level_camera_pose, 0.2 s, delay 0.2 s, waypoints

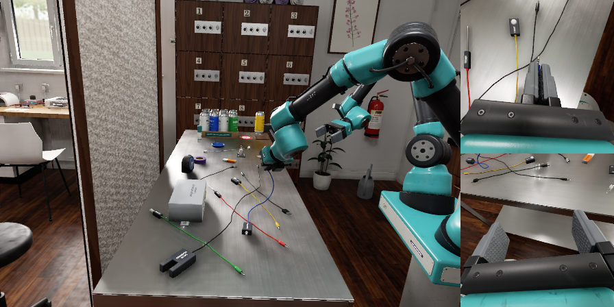R 438 317 1336, -86 38 -35, -38 -1 93, 94. L 146 357 1029, -25 65 72, 96 6 28, 4. Camera 479, 1 30 95, 100 -4 0
R610579584414538465462499593094 L536589507475565572596506528004

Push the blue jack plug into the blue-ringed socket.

L530588503455564562583506555000
